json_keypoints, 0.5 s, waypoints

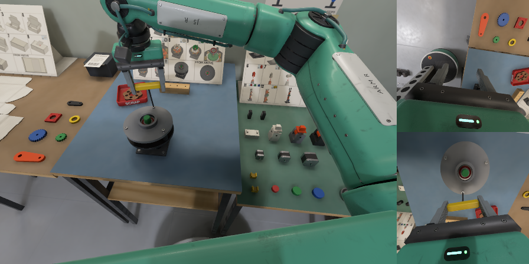R 561 76 183, 1 0 -100, -4 100 0, 71. L 400 398 236, 0 0 -100, 96 -27 0, 70. Base. Camera 130 -8 486, 63 -9 -77, -14 -99 0
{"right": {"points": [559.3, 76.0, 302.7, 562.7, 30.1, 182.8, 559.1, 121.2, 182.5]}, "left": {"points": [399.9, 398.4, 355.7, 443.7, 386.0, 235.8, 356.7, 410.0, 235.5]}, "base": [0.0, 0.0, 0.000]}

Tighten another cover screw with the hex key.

{"right": {"points": [559.9, 76.9, 300.7, 547.7, 37.7, 180.9, 574.3, 114.3, 180.5]}, "left": {"points": [400.2, 398.2, 355.2, 444.0, 386.4, 235.3, 357.1, 410.3, 235.1]}, "base": [0.0, 0.1, 0.000]}
